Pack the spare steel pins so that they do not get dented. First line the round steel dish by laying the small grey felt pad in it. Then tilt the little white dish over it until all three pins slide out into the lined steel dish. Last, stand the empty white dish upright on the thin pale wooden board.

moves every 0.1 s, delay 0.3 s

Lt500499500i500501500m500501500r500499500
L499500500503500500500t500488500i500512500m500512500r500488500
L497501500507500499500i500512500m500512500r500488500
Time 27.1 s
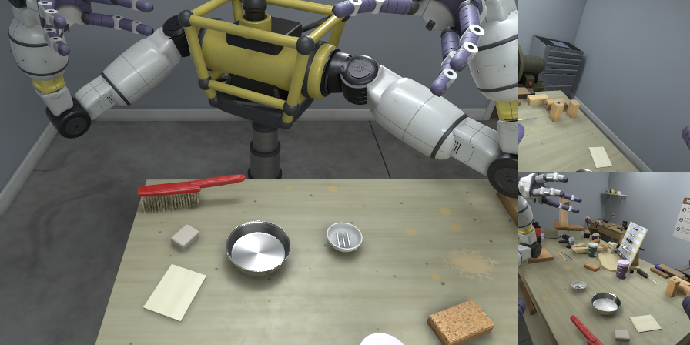C540 R407590489580507440441487420201t529383735i529616735m471616735r471384735e326699562 L558571430429507430432466565202t529617735i529383734m471383734r471617734e663668454

L492503501510501498500t500490500i500511500m500511500r500489500
L485506502512501498500t500494500i500511500m500511500r500489500
Re500501500 L483508501513501498500t500495500i500511500m500511500r500489500e532464534
L486506502509502499500t500494500i500511500m500511500r500489500e516476521
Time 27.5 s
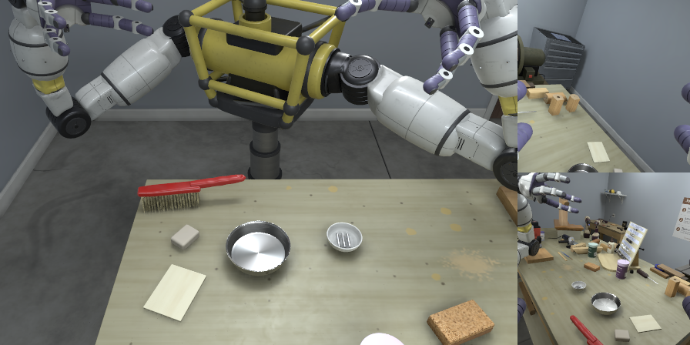C540 R407590489580507440441487420201t529383735i529616735m471616735r471384735e326699562 L557571430429512431432462563185t529605735i529395735m471395735r471605735e666664457

L489504503505502500500t500493500i500511500m500511500r500489500e499491500
L488504501504502500500t500492500i500511500m500511500r500489500e487498485
L487503502504502500500t500492500i500511500m500511500r500489500
L488504503504501499500t500492500i500511500m500511500r500489500
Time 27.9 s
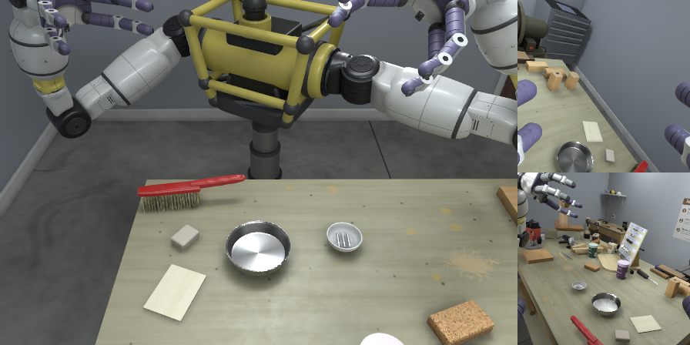C540 R407590490580507440442487420201t529383735i529616735m471616735r471384735e327699562 L552575431429525434431454557164t529598735i529408735m471408735r471592735e679650471

L488505501504501499500t500491500i500512500m500512500r500489500
L488505501504501499500t500491500i500512500m500512500r500488500
L489504502504501499500t500491500i500512500m500512500r500488500
L481508503505501498500t500491500i500512500m500512500r500488500
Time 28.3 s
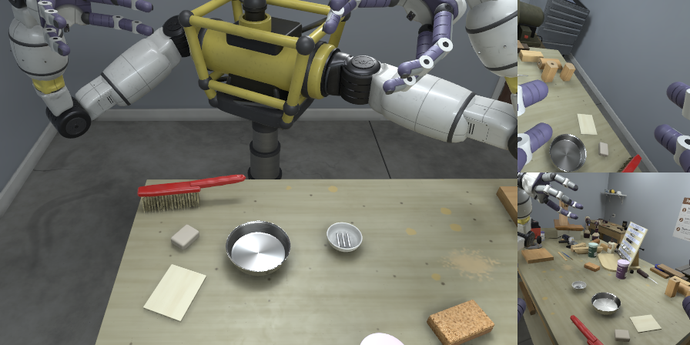C540 R407590489580507440442487420201t529383735i529616735m471616735r471384735e326699562 L547577432428528436432452555142t529588735i529420735m471420735r471580735e672649463

L466515505508502497500t500490500i500512500m500512500r500488500
L452520507510502496500t500490500i500512500m500512500r500488500e456482466
L447523507510502495500t500489500i500512500m500512500r500488500e455482468
L448523508508502495500t500489500i500505500m500505500r500495500e457484472
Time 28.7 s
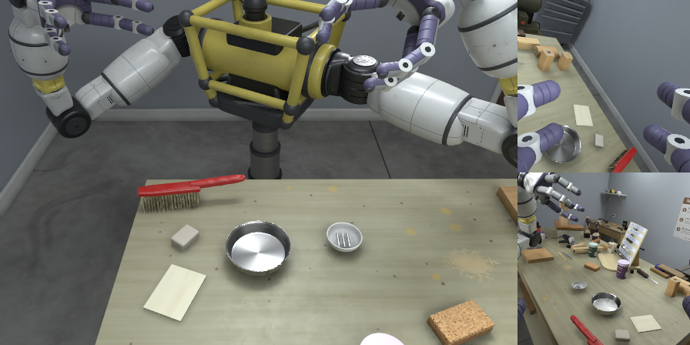C540 R408590489580507440442487420201t529383735i529616735m471616735r471384735e326699562 L540580433428535440432449552112t529575735i529437735m471437735r471563735e665647455

L449526507507503494500t500488500i500505500m500505500r500495500
L449528505506503494500t500488500i500504500m500504500r500496500
L451530503505502495500t500498499i500504499m500504499r500496499
L454531500504502495500t500491498i500516497m500516497r500484497
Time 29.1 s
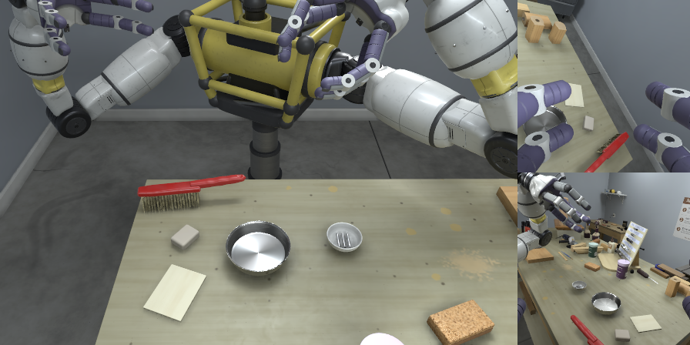C540 R408590489580507440442487420201t529383735i529616735m471616735r471384735e326699562 L518590436429547447429447547087t529561735i529448735m471448735r471552735e647640441

L455534498503502494500t500497499i500504499m500504499r500496499
L456537495502502493500t500489499i500512498m500512498r500488498
L458539492501502493500t500499501i500492502m500492502r500508502
L461542489500501493500
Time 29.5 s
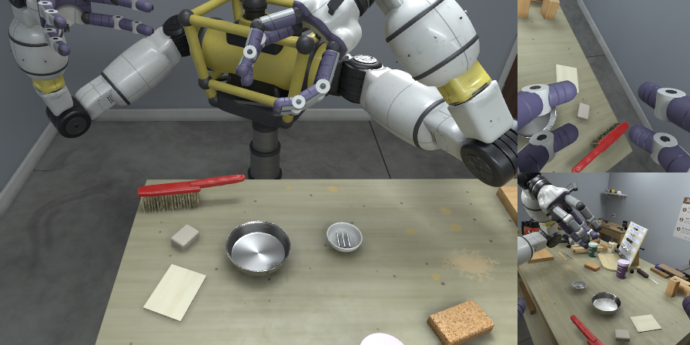C540 R407590489580507440442487420201t529383735i529616735m471616735r471384735e327699562 L501602436432556452426449544072t529553734i529455734m471455734r471545734e629637432

L465543487499501493500
L467545486498500493500r500503500
L469546484497500493500i500499500m500499500
L471546483496499492500
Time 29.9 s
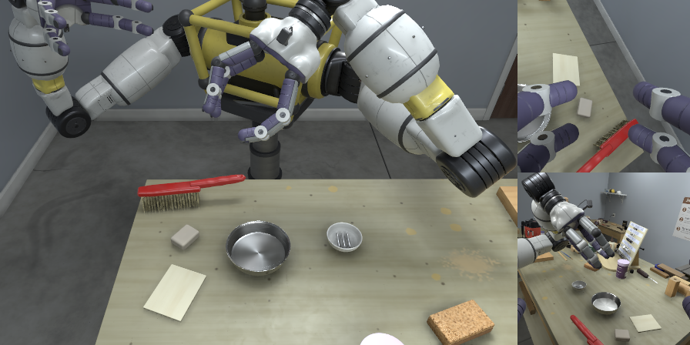C540 R407590489580507440442487420201t529383735i529616735m471616735r471384735e326699562 L481620432439565455421458545068t529547734i529454735m471454735r471546735e613639426

L472547482495499491500
L471548482494499490500e478504496
L472549483492498489500e475497497
L475545485491497489500e478487498
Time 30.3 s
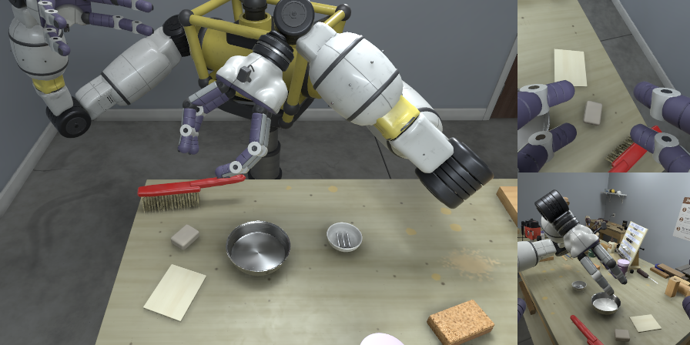C540 R408590489580507440442487420201t529383735i529616735m471616735r471384735e326699562 L469640425448570452416469545070t529548734i529452735m471452735r471548735e602644422

L477539490490497490500e475483499
L482535494492498491500e477480501
L487529497494499493500e484484501
L493521498497499496500e493492500
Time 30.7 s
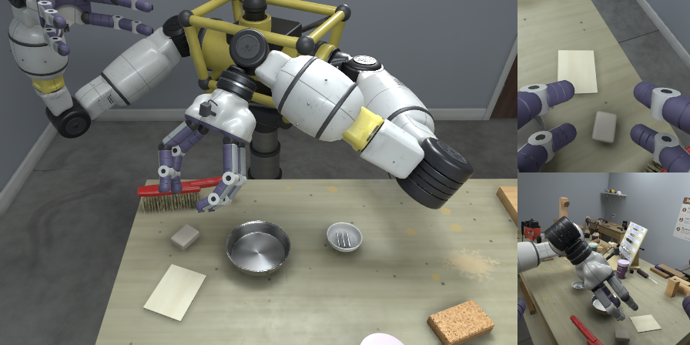C540 R407590489580507440442487420201t529383735i529616735m471616735r471384735e326699562 L459657419460573444412486545070t529548734i529452735m471452735r471548735e591643420

L498511500499500499500
hold
hold
hold
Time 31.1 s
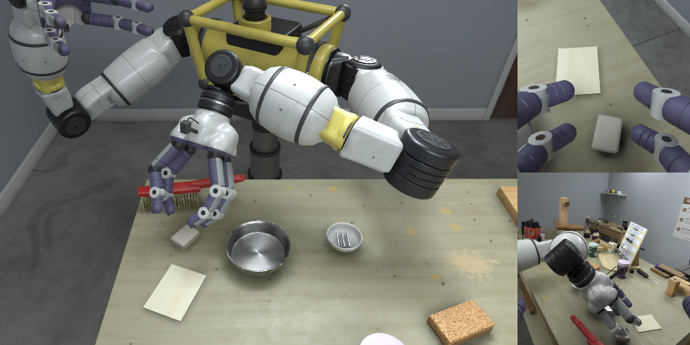C540 R407590489580507440442487420201t529383735i529616735m471616735r471384735e326699562 L454670417470571436409501542070t529548734i529452735m471452735r471548735e582637421

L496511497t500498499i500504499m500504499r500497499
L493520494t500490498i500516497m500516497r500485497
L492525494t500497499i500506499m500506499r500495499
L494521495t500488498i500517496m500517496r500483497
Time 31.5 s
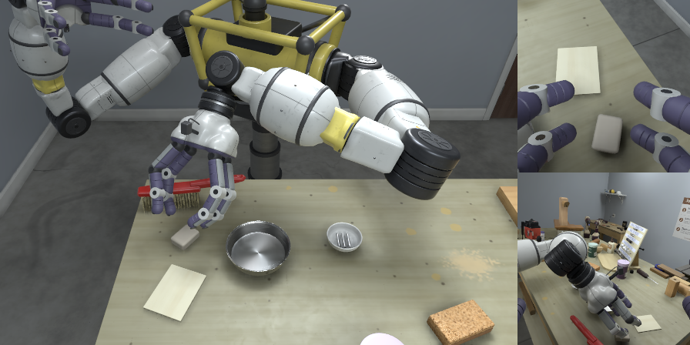C540 R407590489580507440441487420201t529383735i529616735m471616735r471384735e326699562 L454670417470571436410500543070t529548734i529452735m471452735r471548735e582637421

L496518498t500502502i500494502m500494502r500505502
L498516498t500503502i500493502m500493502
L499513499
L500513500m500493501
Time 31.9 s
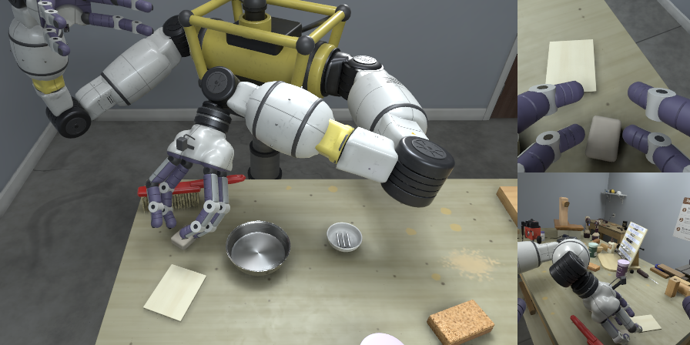C540 R407590489580507440442487420201t529383735i529616735m471616735r471384735e326699562 L451679415470571436410500543051t529540733i529464733m471464733r471537733e581641420

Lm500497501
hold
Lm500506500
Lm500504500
